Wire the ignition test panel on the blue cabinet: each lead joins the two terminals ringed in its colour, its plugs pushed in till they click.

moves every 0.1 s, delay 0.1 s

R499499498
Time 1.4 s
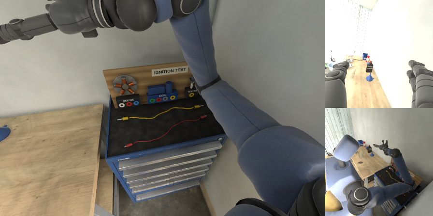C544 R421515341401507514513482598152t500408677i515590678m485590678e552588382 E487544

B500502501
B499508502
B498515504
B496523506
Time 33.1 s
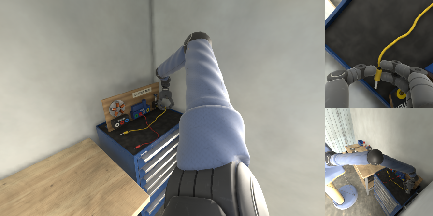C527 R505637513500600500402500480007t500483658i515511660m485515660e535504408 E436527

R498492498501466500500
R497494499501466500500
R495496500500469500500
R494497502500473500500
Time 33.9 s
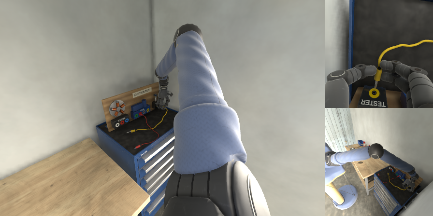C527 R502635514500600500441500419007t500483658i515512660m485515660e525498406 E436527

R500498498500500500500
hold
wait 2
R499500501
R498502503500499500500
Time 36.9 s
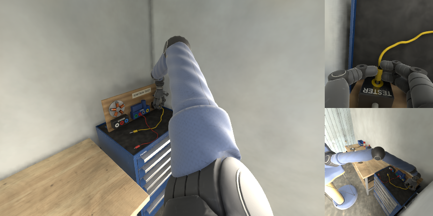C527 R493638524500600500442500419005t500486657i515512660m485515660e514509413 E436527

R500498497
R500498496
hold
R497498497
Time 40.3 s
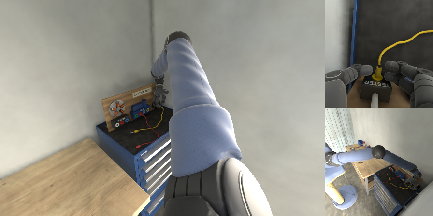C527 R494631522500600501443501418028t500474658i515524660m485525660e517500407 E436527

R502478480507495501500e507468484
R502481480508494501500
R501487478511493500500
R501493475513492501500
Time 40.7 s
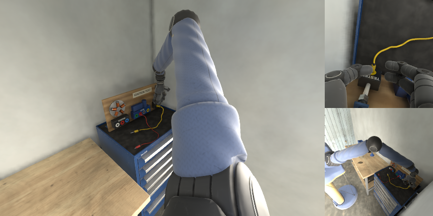C527 R494623515498599511449509414028t500474658i515524660m485525660e521486400 E436527

R500495472515492501500
R499495470517491500500
R493497466520488499500e512477480
R488499462523486499500e508480482
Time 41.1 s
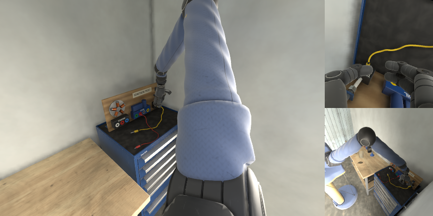C527 R494621505495594533460528413028t500474658i515524660m485525660e531472390 E436527

R482501457521483497500e518490489
R477502454517481494500e534504498
R473504455510479490500e539514505
R469503457501479488500e526515507
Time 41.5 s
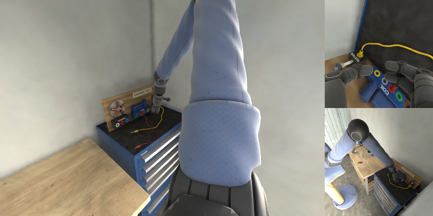C527 R485622485487580559489558419028t500474658i515524660m485525660e544466384 E436527

R467502460491480486500e513514509
R467502463482480485500e493508509
R468503465476481486500
R469505466474482486500e463507513
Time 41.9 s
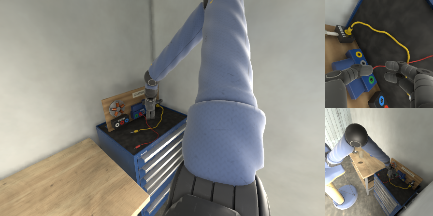C527 R470624468488591541526542413028t500474658i515524660m485525660e541468385 E436527

R472508466474483488500e467518519
R474512467476484491500e464520520
R481515473483487494500e465516516
R487515480491491496500e474513512
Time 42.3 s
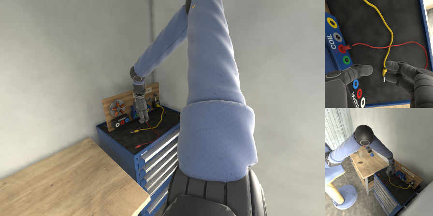C527 R459629453498600506552506415028t500474658i515524660m485525660e527472391 E436527

R494510487496496499500e486511509
R498503493498499500500e494508506
R500500497
hold
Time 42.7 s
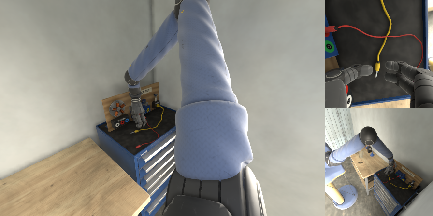C527 R457633449500600500557500418028t500474658i515524660m485525660e524474392 E436527

hold
hold
hold
hold
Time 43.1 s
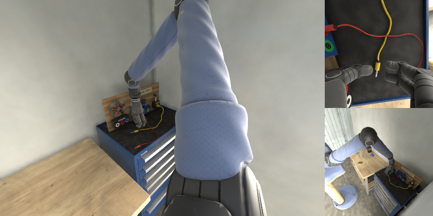C527 R457634449500600500557500418028t500474658i515524660m485525660e524474393 E436527

hold
R501498499
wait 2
R498512498
R495525497
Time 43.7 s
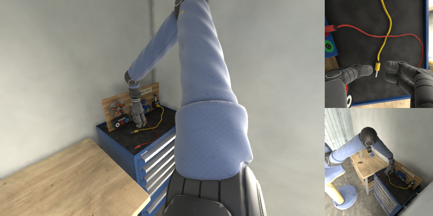C527 R456634449500600500557500418028t500474658i515524660m485525660e524474393 E436527

R497529497500501500500
R499523498
R501513498
R501504497
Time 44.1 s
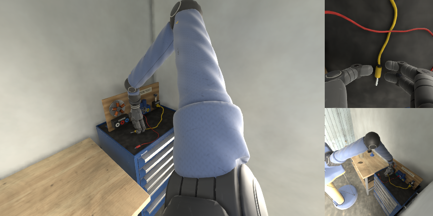C527 R455646448501600500556499417028t500474658i515524660m485525660e521481397 E436527

hold
hold
R500499499
hold
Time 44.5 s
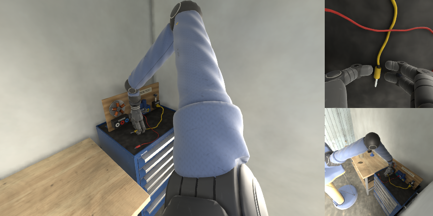C527 R455647448500600500556500417028t500474658i515524660m485525660e521482398 E436527

hold
hold
R500502499t500505500i500495500m500495500
R500507499
Ri500495500m500495500
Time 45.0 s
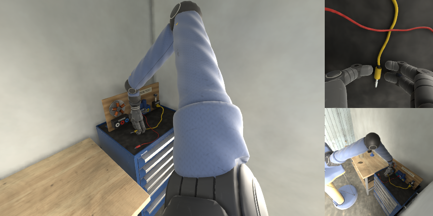C527 R455648448500600500556500417023t500476658i515522660m485523660e520484399 E436527

Rt500503501i500495501m500496501
Rm500496501
Rt500503500i500495500m500496500
Rt500503500i500495500m500495500
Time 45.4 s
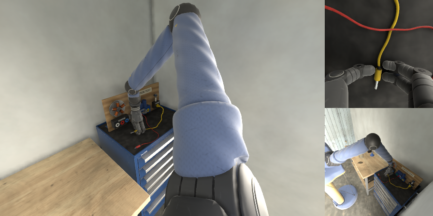C527 R455648449500600500556500417015t500480659i515517660m485518660e520484399 E436527

Rt500504500i500495500m500495500
Rt500499500i500496500m500501500
Ri500495500
Rt500501500i500499500m500499500
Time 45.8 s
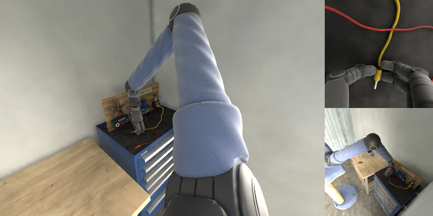C527 R455649449500600500556500417010t500481658i515512660m485515660e520484399 E436527

Rt500504499i500498499m500496499
R500498499t500506497i500497498m500494498
R500495498t500506497
R500488498t500506497i500496498
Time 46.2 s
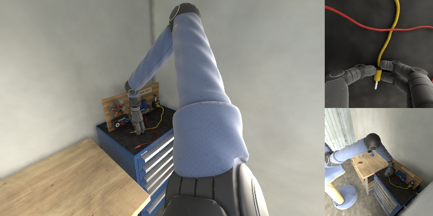C527 R455649449500600500556500417009t500482658i515512660m485515659e520484399 E436527

R501480498501501500500
R502471499501505500500
R503466502500510500500m500495498e508489492
R509467511500517500500e511493495
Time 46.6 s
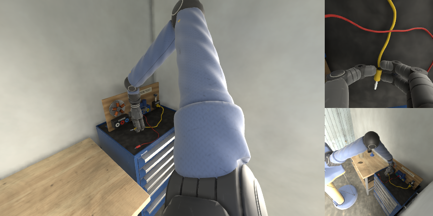C527 R456639449500600501552501415008t500483658i515512660m485514659e524478395 E436527

R516472522500522500500e515500500
R521482528499525500500e516509505
R524491530500526500500e514514508
R525496530500526500500
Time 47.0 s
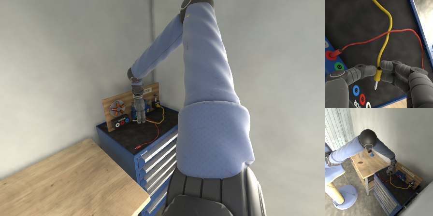C527 R463630459500600500520500402008t500483658i515512660m485514659e532479395 E436527

R525497529500527500500
R527498528501527500500
R527499528501527499500
R527500529500526499500
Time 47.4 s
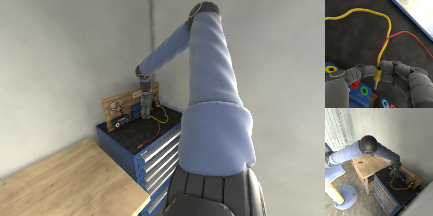C527 R474630472499600500480500402008t500483658i515512660m485514659e540486398 E436527

R526502530500525500500
R523504530501522500500
R517505528501518499500
R505506521501512499500
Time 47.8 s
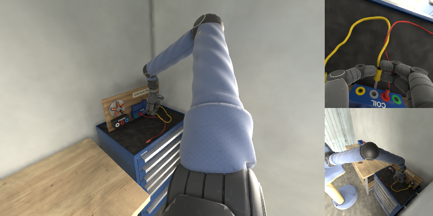C527 R484632486500600500447499415008t500483658i515512660m485514659e542494403 E436527

R494507513501506500500
R493504506
R497500501
R500498499
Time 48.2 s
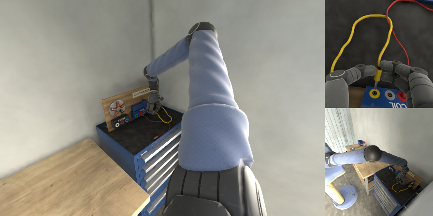C527 R483635491500600500440500420008t500483658i515512660m485514659e539497405 E436527

hold
hold
hold
hold
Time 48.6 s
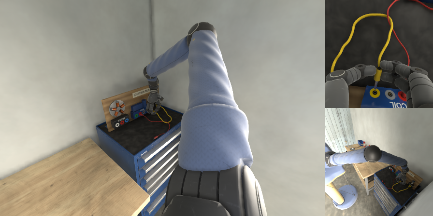C527 R482635492500600500440500420008t500483658i515512660m485514659e539497405 E436527

hold
R500498498
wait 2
R498500500500499500500
R495503503500498500500
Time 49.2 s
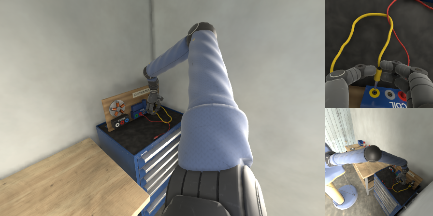C527 R482635492500600500440500420008t500483658i515512660m485514659e538498405 E436527

R494504505500498500500
R494504505500498500500
R494501504
R494499503
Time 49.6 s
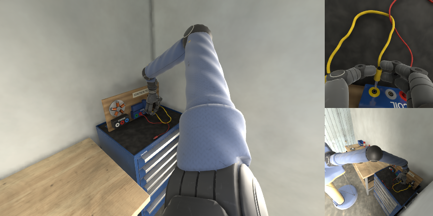C527 R480638494500600500442500418008t500483658i515512660m485514659e533500407 E436527

R494497503
R495498503
R497498502
Rt500504499i500497499m500497499
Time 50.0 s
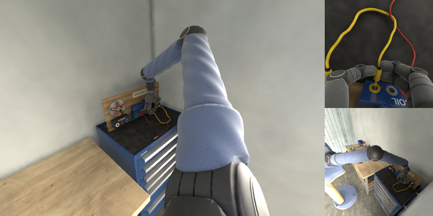C527 R477637496500600500442500418008t500483658i515512660m485514659e531500407 E436527

hold
Rm500496499
Ri500496498
Rt500506497i500495497m500495498
